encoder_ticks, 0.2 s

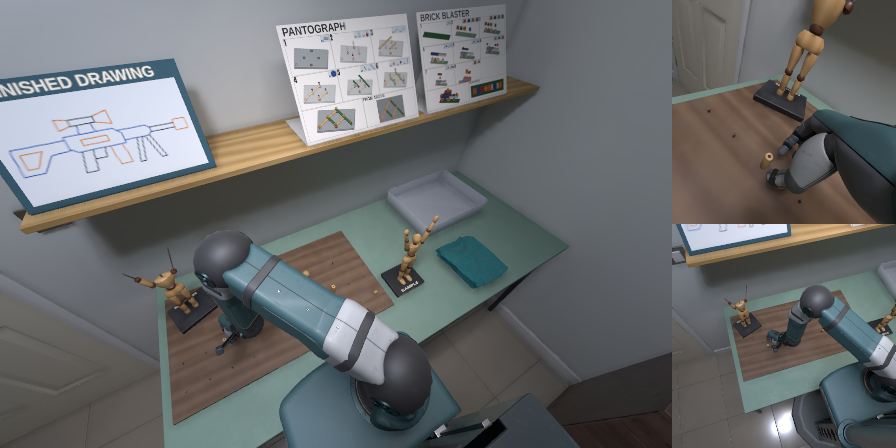R joints -35 64 112 -37 27, 462 321 45, -7 28 -96, 97 25 0, 14, tips 15 27 124, 16 67 126, 6 43 74. Torso joints 755. Base. Head -28 47. Camera 11 136 947, 61 -32 -73, -46 -89 0
1644,2781,3323,1631,2352,14,15,27,124,16,67,126,6,43,74,755,0,0,2048,1735,2581

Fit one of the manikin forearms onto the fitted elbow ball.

1631,2803,3301,1631,2354,14,15,27,124,16,67,126,6,43,73,755,0,0,2048,1735,2581
